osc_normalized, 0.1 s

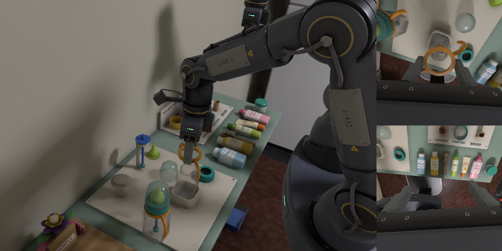R 376 -239 361, 0 0 -100, 0 -100 0, 110. L 444 83 175, 0 0 -100, 9 -100 0, 60. Camera 315 700 676, 19 -81 -56, -96 -28 9

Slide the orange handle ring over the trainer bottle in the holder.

[0.002, -0.001, -0.001, 0.000, 0.000, 0.000, -1.00, -0.001, -0.002, -0.050, 0.002, 0.000, 0.029, 0.07]
